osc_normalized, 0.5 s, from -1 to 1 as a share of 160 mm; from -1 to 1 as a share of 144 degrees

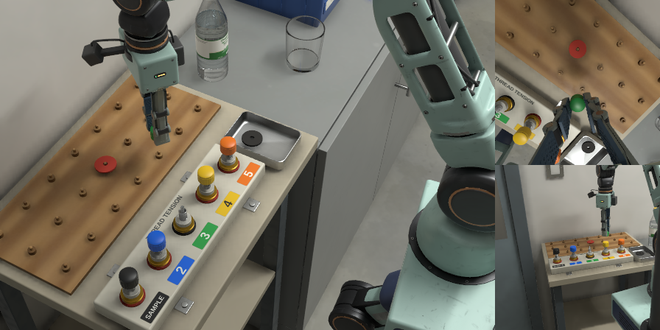R 539 -40 96, 0 0 -100, 71 -70 0, 25. Camera 115 690 961, 22 -62 -76, -94 -35 1

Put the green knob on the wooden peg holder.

[0.042, -0.045, -0.232, 0.002, -0.002, -0.337, 0.72]
